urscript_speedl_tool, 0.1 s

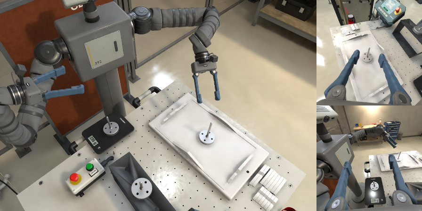R -311 619 580, 73 29 62, 67 -9 -74, 124. L 215 806 642, 16 63 -76, -98 0 -20, 64. Camera 1937, 0 80 60, 100 0 0

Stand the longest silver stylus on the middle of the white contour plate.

speedl(in_tool([0.000, 0.000, 0.000, 0.00, 0.00, 0.00]), a=5) # right
rq_move(0) # right
speedl(in_tool([0.011, 0.005, -0.007, 0.00, 0.00, 0.00]), a=5) # left
rq_move(123) # left
